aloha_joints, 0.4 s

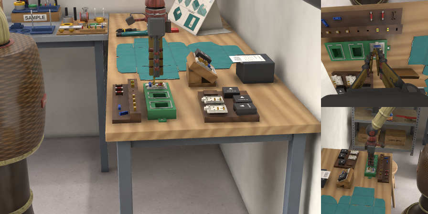R joints -10 20 35 95 0 30 5, 552 88 89, 0 0 -100, -8 100 0, 8. Torso joints 226. Base. Camera 569 -1565 603, 0 93 -36, 100 0 -1
[-0.167, 0.341, 0.607, 1.665, -0.004, 0.525, 0.094, 0.06, 0.226, 0.000, 0.000, 0.000]

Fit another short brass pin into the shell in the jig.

[-0.166, 0.359, 0.618, 1.657, -0.004, 0.502, 0.094, 0.00, 0.226, 0.000, 0.000, 0.000]
